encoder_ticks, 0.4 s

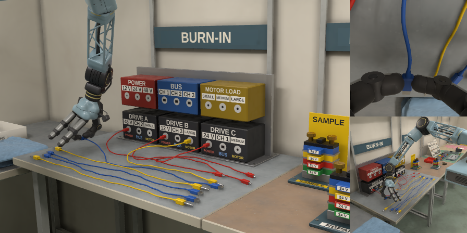R joints 9 76 39 92 -36 29 -154, 669 309 900, -15 34 -93, -97 -22 8, 8, tips 0 -18 157, 30 126 156, 0 14 160, -30 124 158. Torso joints 772. Camera -127 -1266 1330, 62 76 -20, 77 -63 -3
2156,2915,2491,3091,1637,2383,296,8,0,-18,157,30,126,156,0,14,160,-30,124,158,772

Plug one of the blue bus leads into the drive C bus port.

2237,2881,2477,3099,1677,2349,361,0,0,0,146,30,126,156,0,-14,141,-30,126,156,772
